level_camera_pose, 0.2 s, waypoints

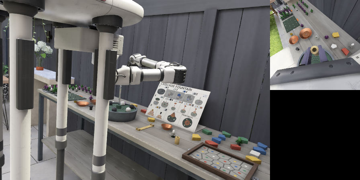R -61 166 1408, -31 68 67, 91 0 42, 23. Base. Camera 446, 2 17 98, 99 -11 0
R485542602469568567591500542023 B500500500

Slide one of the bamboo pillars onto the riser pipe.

R482539592459568561583500556000
